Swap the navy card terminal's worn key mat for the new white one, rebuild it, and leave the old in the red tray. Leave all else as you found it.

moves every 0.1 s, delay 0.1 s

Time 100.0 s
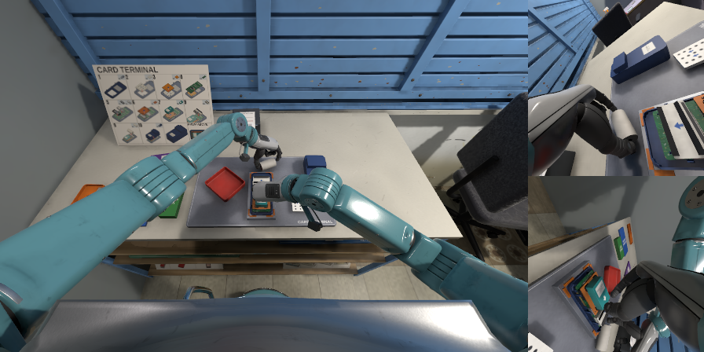C554 R503628323500582557400500499005t516533624i516561625m506544575e588603264 L505643363502600498410501457045t515494625i515412625m506456570e449580295 E500554

R494502505 L500486498
R492503506 L498480491500504500500
R492503506 L495479480500511500500
R494502505 L493484470501515500500
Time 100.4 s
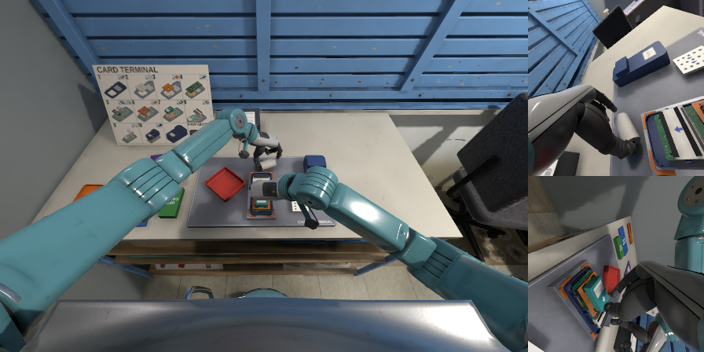C554 R501629324500582557400500499005t516533624i516561625m506544575e586603265 L504638362502600499409501459046t515495625i515412625m506456574e445581294 E500554

R496502504 L492490467501517500500
R498501502 L492495466500517500500
L492498466500517500500
L494501471500515500500
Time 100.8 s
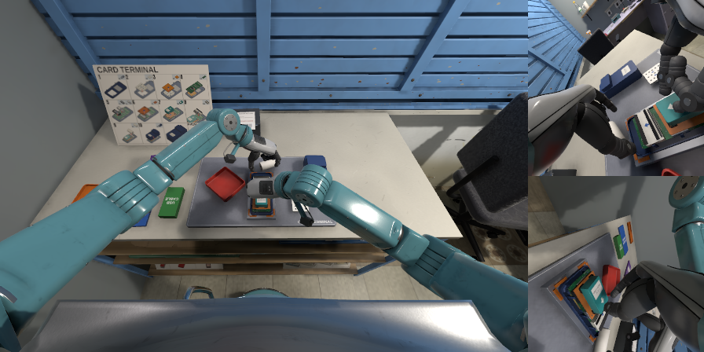C554 R499630326500582557400500499005t516533624i516561625m506544575e584604266 L501633349501600500402501481046t515495625i515412625m506456574e434586291 E500554

L495504479499511500500
L497505488499507500500
L499504494
hold
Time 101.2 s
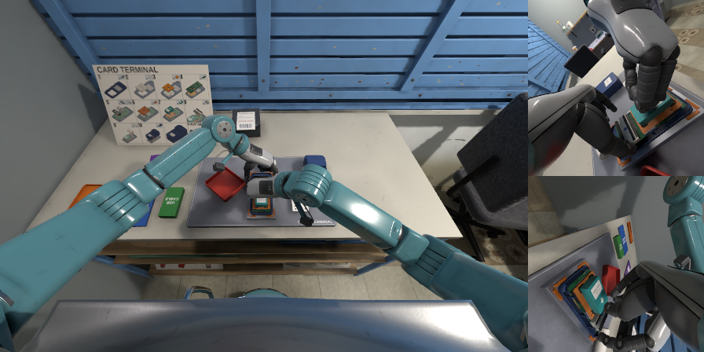C554 R499630326500582557400500499005t516533624i516561625m506544575e584604266 L499634339501600500400501498046t515495625i515412625m506456574e429589288 E500554

L500501499500501500500
hold
hold
hold
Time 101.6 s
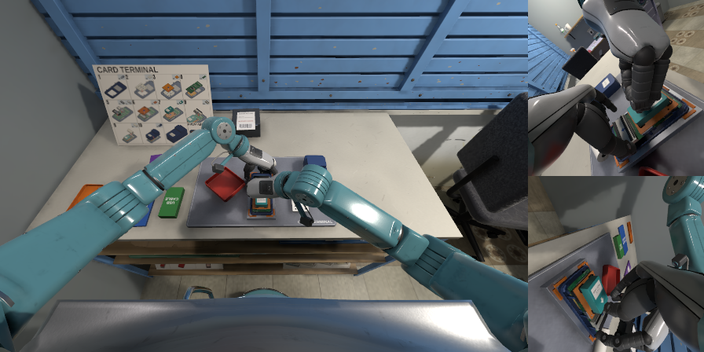C554 R499630326500582557400500499005t516533624i516561625m506544575e584604266 L499635339501600500400501499046t515495625i515412625m506456574e429589287 E500554

hold
R500503504 L500506500
R500507506 L500512500
R500508505 L500514500
R500507502 L500511500
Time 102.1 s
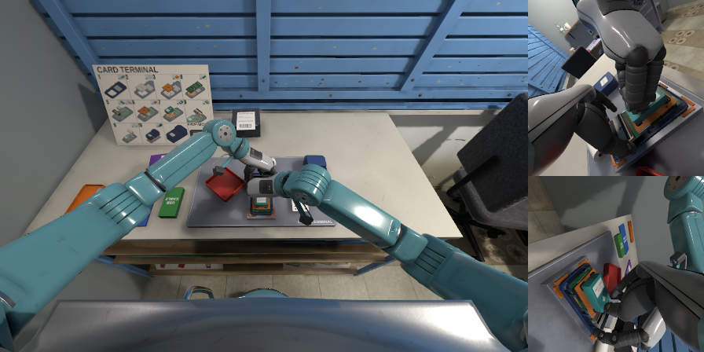C554 R499632327500582557400500499005t516533624i516561625m506544575e584603266 L499638339501600500400501499046t515495625i515412625m506456574e429590287 E500554

R499504501 L500506500
L501502500
R500501500
L500500500
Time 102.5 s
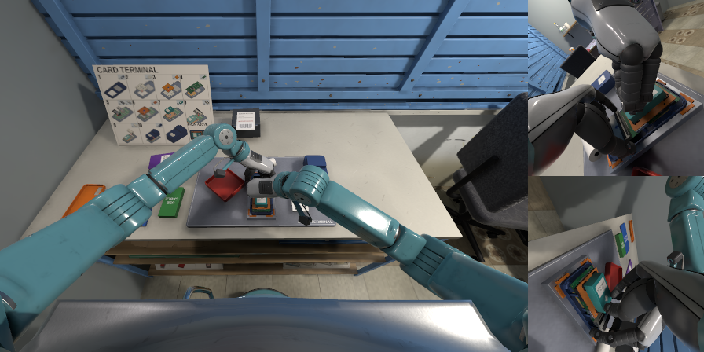C554 R499633328500582557400500499005t515533624i516561625m506544575e583604266 L499640339501600500400501499046t515495625i515412625m506456574e430590287 E500554

Rt500499500
R501502500i499500501 Lt500496500i500506500
R501504500 Lt500490500i500511500
R501506500t500503500i500498500m500500499 Lt500490500
R502508500t501507499i501494498m500500497 Lt500492500i500505500
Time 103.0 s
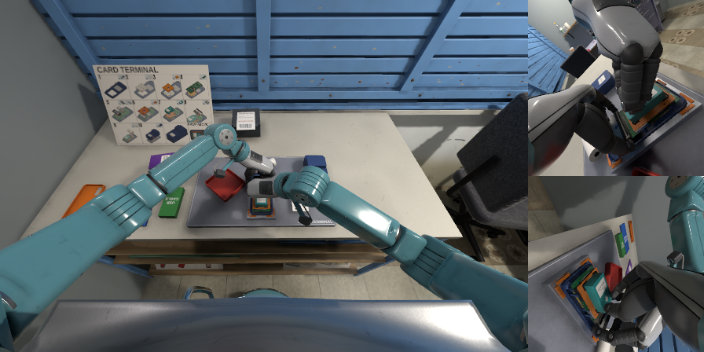C554 R499633328499582558400500499005t515532624i515561626m506544575e583604266 L499640339501600500400501499037t515490625i515419625m506456574e430590287 E500554

R503510500 Lt500498500i500505500
R504512499t501503499i501497499m500500497 Lt501488499i501515498m500500497
R504513499t500499500i500498500m500500497 Lt501478496i502525495
R504513499i500499500m500500497 Lt502476496i503527494m500500497
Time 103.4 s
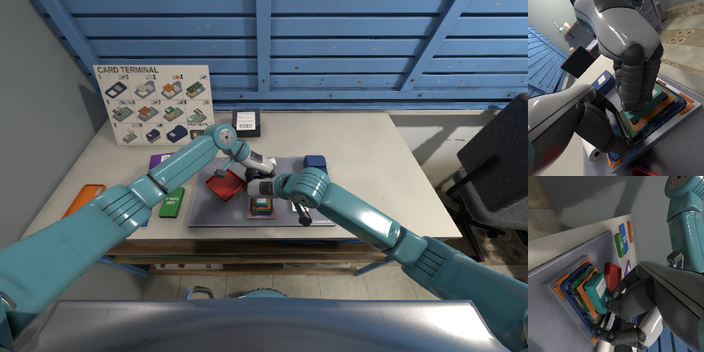C554 R499633328498581559400498499000t515538623i516560625m506544571e584604266 L499640339501600500400501499035t515488625i515420625m506456572e430590287 E500554

Rt500497501m500500499 L500499501t502473495i503529494m500500497
Ri500501500 L500497501m500500497
Rt501497501m500500501 L500496501m500500497
Rm500500502 L500494501m500500497
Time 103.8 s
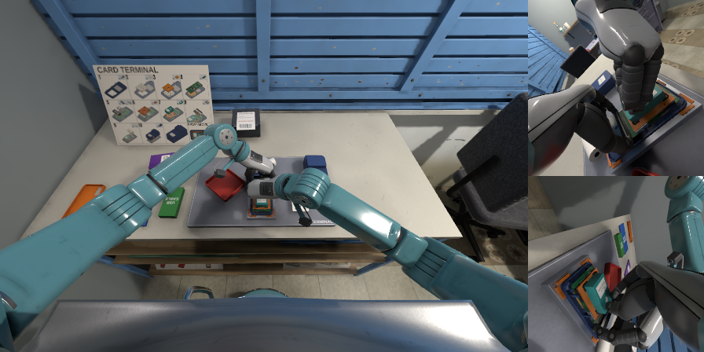C554 R499633328498581559400498499001t514536624i516559625m506544570e584604265 L499640339501600500400501499034t515488625i515421625m506456569e430590287 E500554

L500495501
L500496501t502474495i503527494m500500497
Rm500500501 L500497501t502475495i503526494m500500497
Li503525495
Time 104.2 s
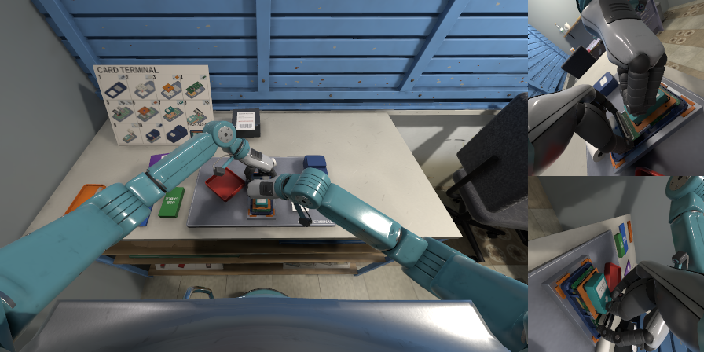C554 R499633328498581559400498499001t514536624i516559625m507544571e584604265 L499638339501600500400501499035t515488625i515421625m506456565e430590287 E500554

Lt501476496m500499498
Lt501477496i502524495
Rm500500501 Li502523495
hold
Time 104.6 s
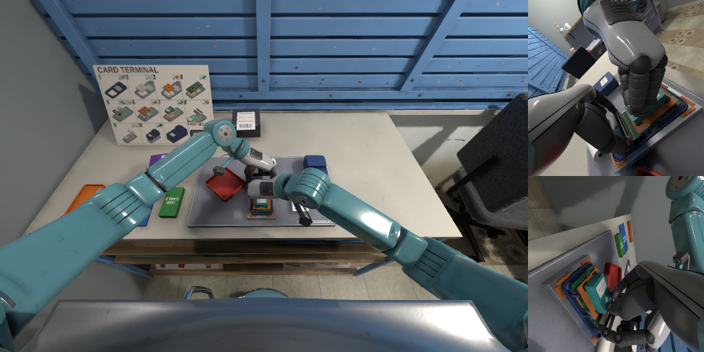C554 R499633328498581559400498499001t514536624i516559625m507544572e584604265 L499637339501600500400501499035t515488624i515421626m506455563e430590287 E500554

Lt501478497
R503510500t502496501i500503501 L500497500i502522496
R502505500t501489501i499510501 L500491500
R501500500t501481501i499518501m500500501 L497488506500498500500
R500496501t501480500i499519500 L492490516500493500500
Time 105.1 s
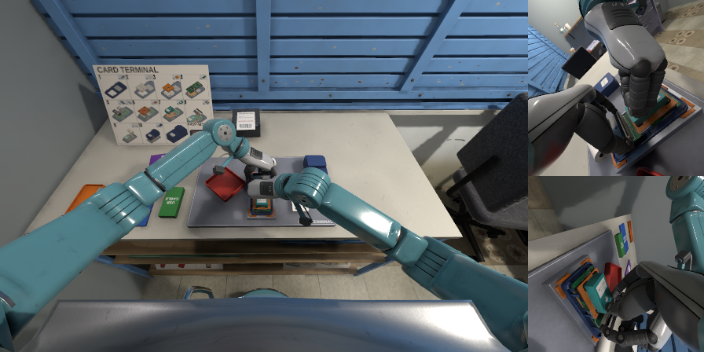C554 R499633328499581558400499499004t514533624i516561625m507544573e584604266 L499636339501600500400501499035t515489624i515422625m506455563e429589287 E500554

R498494501i500517500 L485496525500488500500
R499495501i500507500 L481501531500484500500e496492505
R500498500496500500500i500502500 L480506535500481500500
R500499499490500501500i500499500 L480509536500481500500
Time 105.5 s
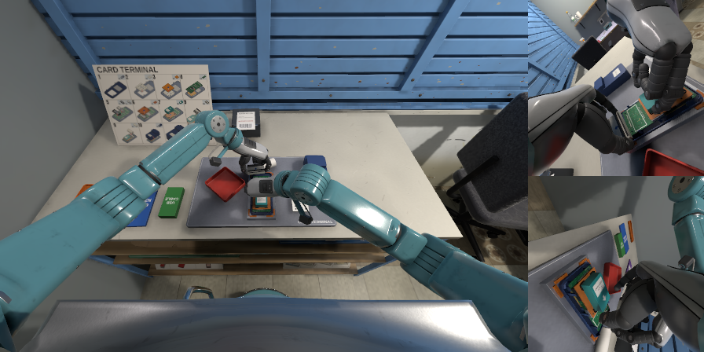C554 R499631328500582557400500499034t515514624i515581625m507544574e583603267 L494633348501600500401501484035t515489624i515422625m506455563e428587289 E500554

R500499499485500501500 L482515532500483500500
R500499499483500500500 L486522525500487500500
R500499498483499500500 L491522516501491500500
R500499498483499500500 L496516508
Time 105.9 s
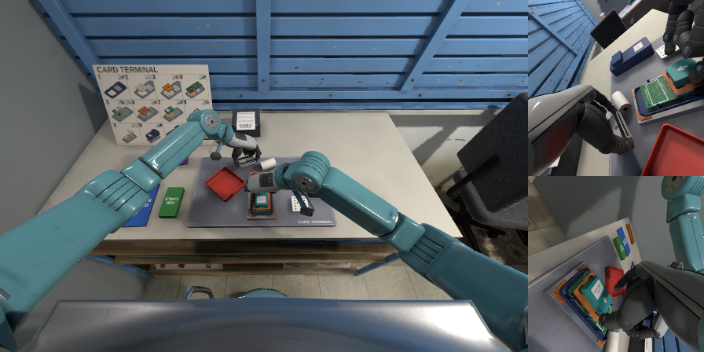C554 R499631327499591541400499499034t515513624i515581625m507544574e582601272 L486640361501600499408501460035t515489624i515422625m506455563e431585291 E500554

R500499498483500500500 L500510502
R500500499483500500500 L501505500
R500500499484500500500 L500503500
R500500499485500501500
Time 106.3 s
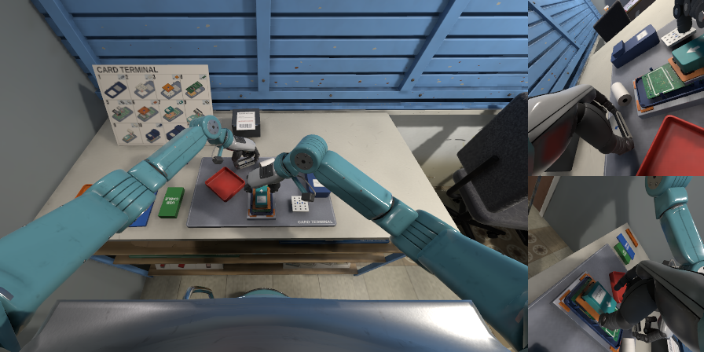C554 R499631325499599517400499499034t515513624i515581625m507544574e579598277 L485645363501600500410501457035t515489624i515422625m506455563e433585291 E500554

R500500499488500500500
R500500500494500500500
R500500500498500500500
R501501499499500500500
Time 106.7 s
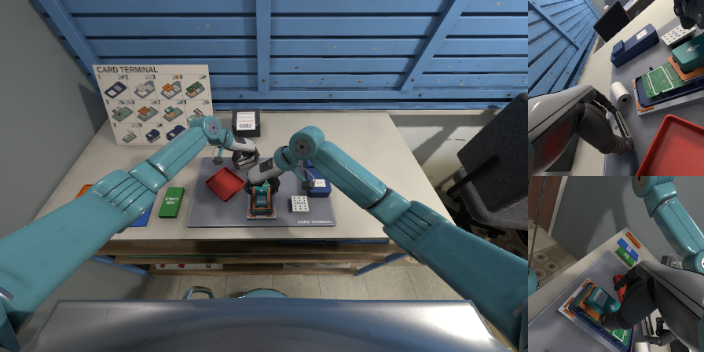C554 R499631324498600501400498499034t515513624i515581625m507544574e576596280 L485645363501600501410501457035t515489624i515422625m506455563e433585291 E500554

hold
hold
hold
hold
R500505500 L500503499
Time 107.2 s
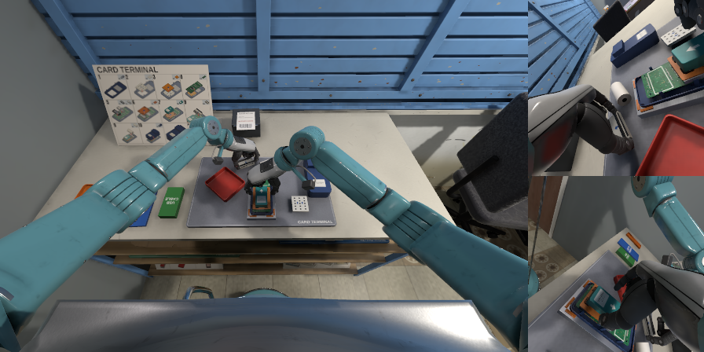C554 R499631324498600500400498499034t515513624i515581625m507544574e576596280 L485645363501600501410501457035t515489624i515422625m506455563e433585291 E500554

R500510500 L500505499501500500500
R500511500 L500506499502500501500
R500509500 L499505500
R500506500 L500503500
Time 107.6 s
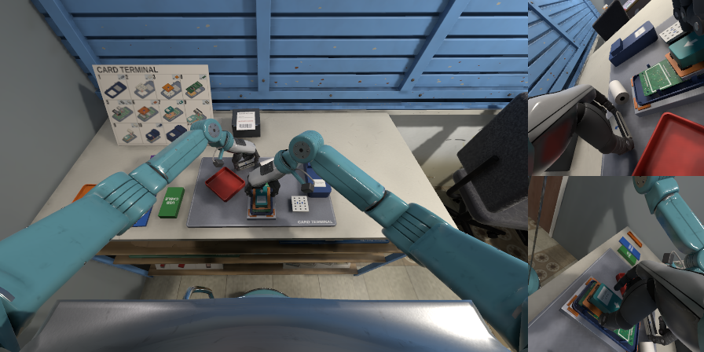C554 R499635324498600500400498499034t515513624i515581625m507544574e575596279 L485647363500600502410501457035t515489624i515422625m506455563e433586291 E500554

R500504500
hold
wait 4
Rt500506500i500494500 Lt500489499i501511499
Rt500512500i500489500 Lt500501500i500501500
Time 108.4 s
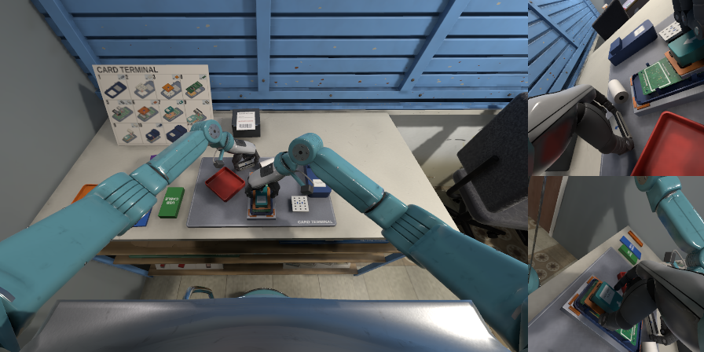C554 R499636324498600500400498499034t515513624i515581625m507544574e575597279 L485647363500600502410501457035t515489624i515422625m506455563e433586290 E500554

Rt500512500i500488500 Li500499500
Rt500501500i500498500 Lt500501500i500498500
Rt501502499i501496499m500500499 Lt500501500i500498500
Rt501506498i501493498m500500497 Lt500502500i500498500
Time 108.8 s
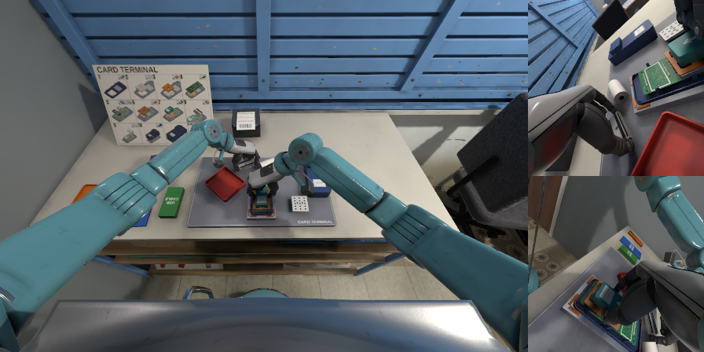C554 R499636324498600500400498499021t515522624i515572626m507544574e575597279 L485647363500600502410501457039t515491624i515419626m506455563e433586290 E500554

Rt501509498i501491498 Lt500507500i500492500m500501504
Rt500509499i501490499m500500497 Lt500504500i500493500m500501506
Ri501491498m500500497 Lm500500507
Rt500509499i501490498m500500497 Lt500499500m500500506
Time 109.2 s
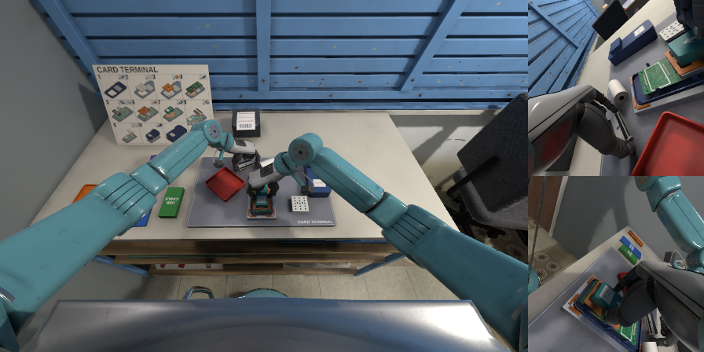C554 R499637324498600500400498499019t515523624i515570625m507544571e575597279 L485647363500600502410501457046t515496624i515413626m506456566e433586290 E500554

R500497501m500500497 L500495500m500500505
R501491502500501500500m500500497 L499485499m500500504
R508488509500505500500 L495478492500504500500
R520490521500510500500m500500497 L488477479500510500500m500500501
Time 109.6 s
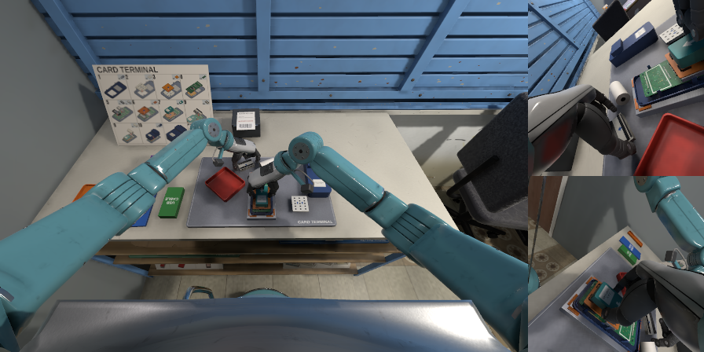C554 R499635324498600500400498499019t515523624i515570625m507544567e575597279 L485644363500600502410501457046t515495624i515412626m506456573e432586290 E500554

R531496533500515500500 L482481467499514500500
R539503541500519499500t499505499m500501498 L479487460499517499500
R540508541500520499500i501486498m500501498 L478492458498518499500
R535510539500519500500t501508498i502489498 L476494456498519500500
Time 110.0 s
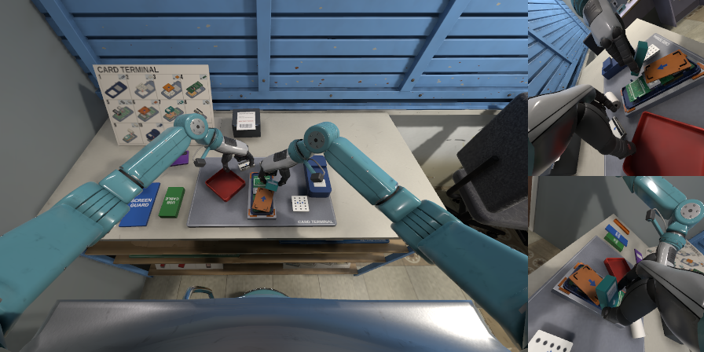C554 R510633336498600500402498519019t515523624i515571625m507544564e580594280 L478636351501600502403502474046t515495624i515412626m506456574e418588285 E500554

R528519531501515500500t501510498 L479498462498516500500e473499485
R519529520501510500500 L486503473498512500500
R510529510 L492505485499507500500
R503519503500502500500 L496504493
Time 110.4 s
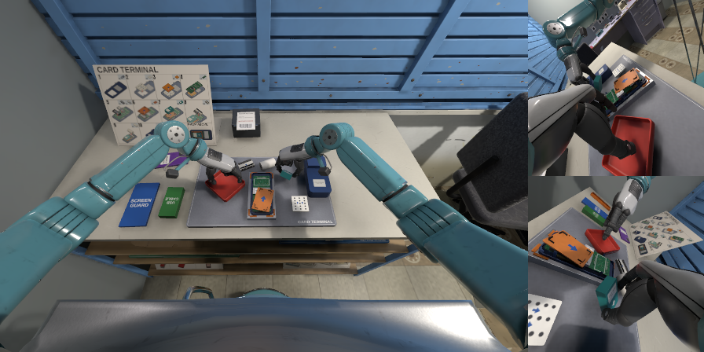C554 R522641349498600500408498540020t515522624i516570625m507545563e582594280 L470635335501600501400501496046t515495624i515412626m506456574e407589278 E500554

R501511500 L498502497499501499500
R502509499
R502509500
hold
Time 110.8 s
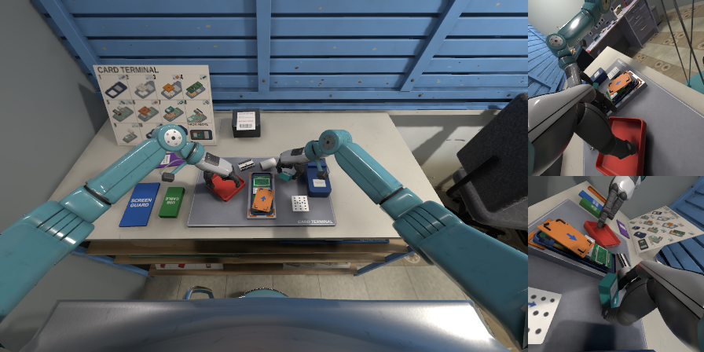C554 R523645350497600501409497541019t515524624i516571625m507545563e580595280 L469636333502600500400502499046t515495624i515412626m506456574e406589277 E500554

hold
R502505499
hold
hold
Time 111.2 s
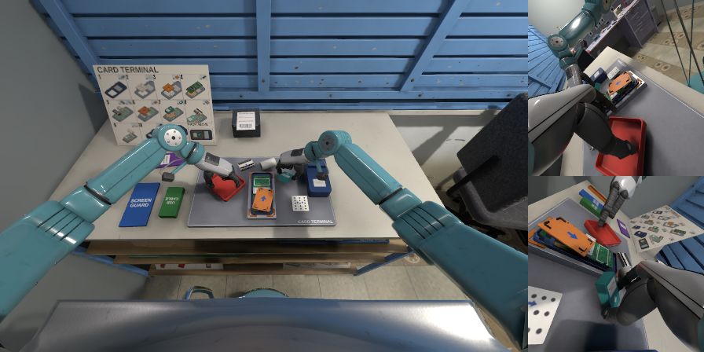C554 R523646350497600501409497541019t516524624i516571625m507545563e580595280 L469636333502600500400502499046t515495624i515412626m506456574e406589277 E500554

hold
hold
hold
R501501500
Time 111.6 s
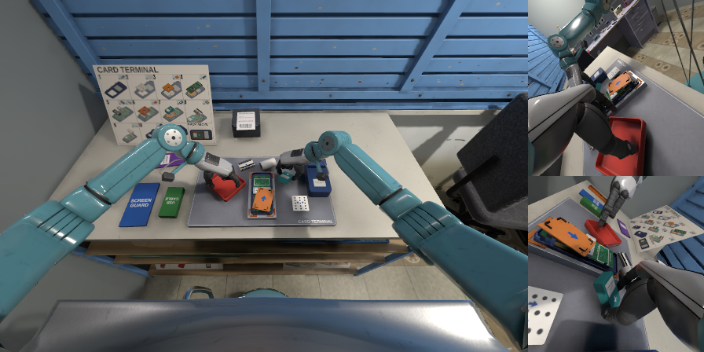C554 R523646350497600501409497541019t516524624i516571625m507545563e580595280 L469636333502600500400502499046t515495624i515412626m506456574e406589277 E500554

R500499501501500499500
R501499502506498497500
R502500503510497495500
R502500504513497494500
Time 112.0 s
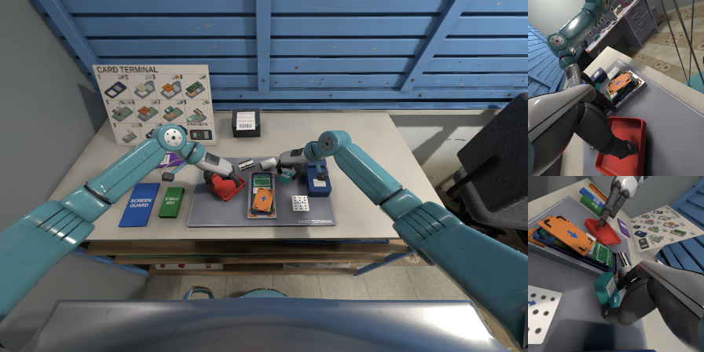C554 R523645350499600504409498541019t515523624i516570625m507545563e581595279 L469636333502600500400502499046t515495624i515412626m506456574e406589277 E500554

R503500505514497494500
R503501505513497494500
R503501504514497493500
R502503502515498492500
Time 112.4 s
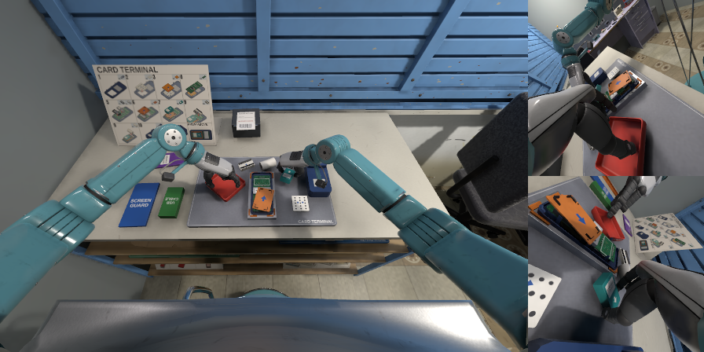C554 R524646353508597523407499536020t515523624i516570625m507545563e583597276 L469636333502600500400502499046t515495624i515412626m506456574e406589277 E500554

R500504499516499492500
R498504497516500493500
R498504496514500494500
R498503497509500496500
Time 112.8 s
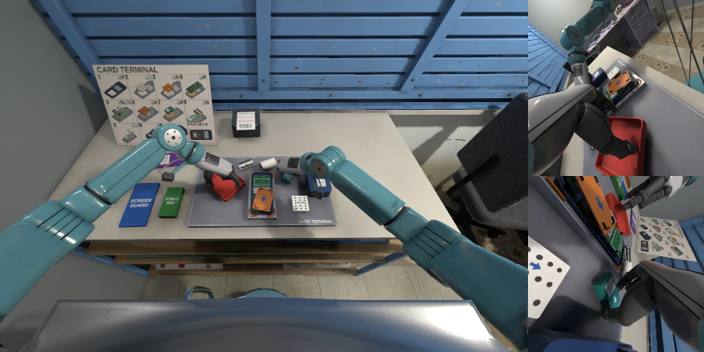C554 R525647354518588545406501534019t515523624i516570625m507545563e584600271 L469636333502600500400502499046t515495624i515412626m506456574e406589277 E500554

R499501499504500498500
hold
hold
Rt501509499i500490498
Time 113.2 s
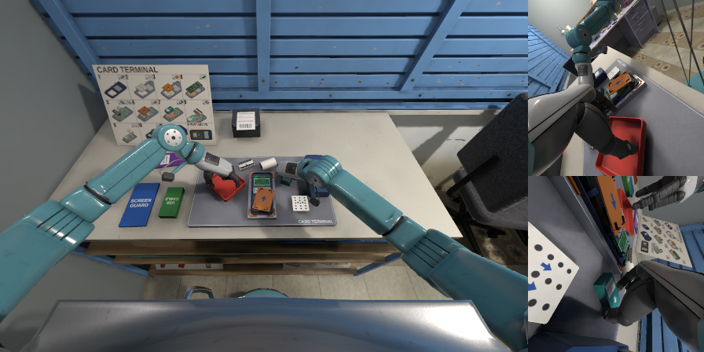C554 R525647354521583552406502535019t515523624i516570625m507545563e584602268 L469636333502600500400502499046t515495624i515412626m506456574e406589277 E500554

hold
hold
hold
R500500500t501507499i501493499
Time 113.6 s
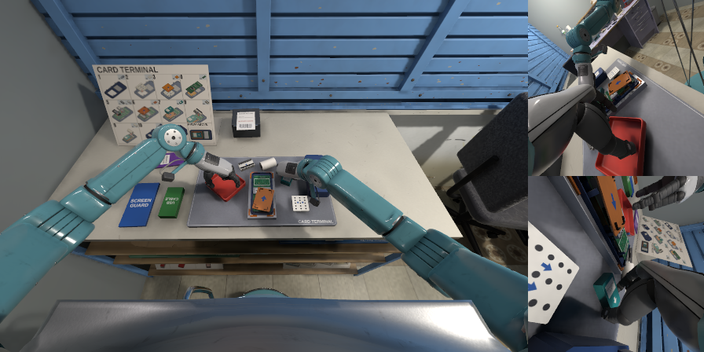C554 R525647354521583552406502535020t515523625i515570625m507545563e584602268 L469636333502600500400502499046t515495624i515412626m506456574e406589277 E500554

Rt500502500i500498500
Rt500499500i500501500
Rt500499500i500501500
Rt500498500i500502500
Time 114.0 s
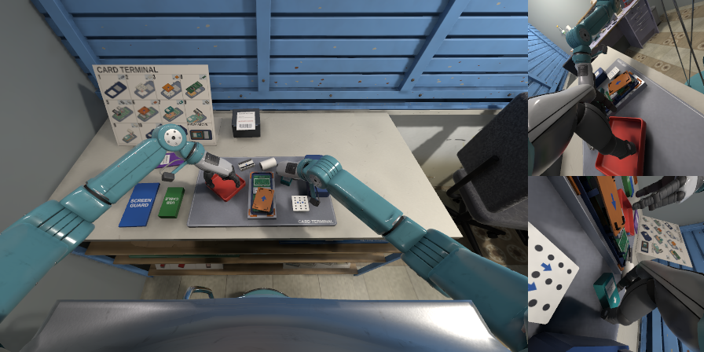C554 R525647354521583552406502535022t515521625i515571626m507545563e584602268 L469636333502600500400502499046t515495624i515412626m506456574e406589277 E500554

Rt500498500i500502500
Rt500494500i500505500m500499502
Rt500490500i500510500m500499506
Rt500487500i500513500m500498507
Rm500499507
